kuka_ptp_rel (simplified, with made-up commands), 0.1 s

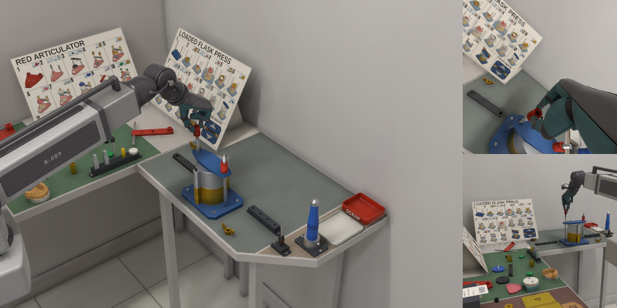R joints -11 98 82 -6 -60 9, 709 125 1069, 1 -1 -100, 100 6 1, 0, tips 16 35 121, 16 64 122, 7 33 70, -8 29 65, -17 31 57. Torso joints 695. Base. Camera -47 -1183 2029, 46 68 -57, 83 -56 -1

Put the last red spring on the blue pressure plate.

PTP_REL {A1 -0.01, A2 -0.17, A3 -0.8, A4 -0.01, A5 0.17, A6 0.03}
